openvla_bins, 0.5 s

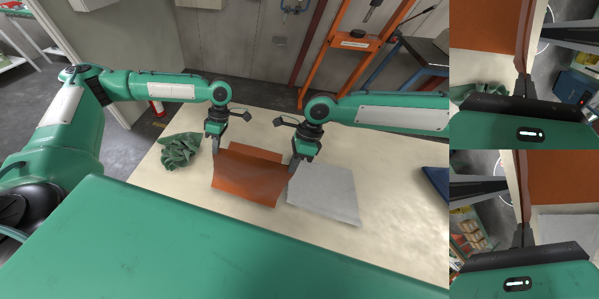R 225 64 504, -12 82 56, 28 -51 81, 3. L -33 1 554, -10 83 54, -27 50 -82, 3. Base. Head 17 54. Camera 1490, 0 -58 -82

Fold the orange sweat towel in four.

143 108 165 115 124 131 8 141 108 166 115 125 130 8 128 128 128 128 128
